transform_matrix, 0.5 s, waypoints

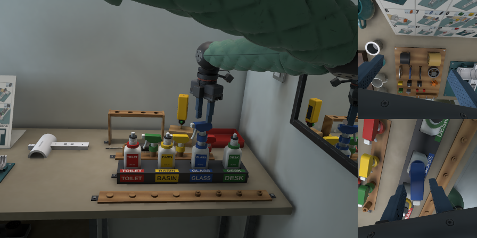R 713 -501 1033, 0 -1 -100, -73 -68 0, 40. L 716 569 1107, 0 0 -100, 0 -100 0, 110. Base. Camera -258 -467 1383, 93 5 -35, 8 -99 7
right matrix: 0.679 -0.734 0.002 0.713 -0.734 -0.679 -0.006 -0.501 0.006 0.002 -1.000 1.033; gripper: 0.040
left matrix: 1.000 -0.001 -0.002 0.716 -0.001 -1.000 -0.001 0.569 -0.002 0.001 -1.000 1.107; gripper: 0.110
base: 0.000 0.000 0.000

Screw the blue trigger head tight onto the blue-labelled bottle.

right matrix: 0.969 0.246 -0.003 0.714 0.246 -0.969 -0.003 -0.502 -0.004 0.002 -1.000 1.033
left matrix: 1.000 -0.001 -0.003 0.717 -0.001 -1.000 -0.001 0.569 -0.003 0.001 -1.000 1.107
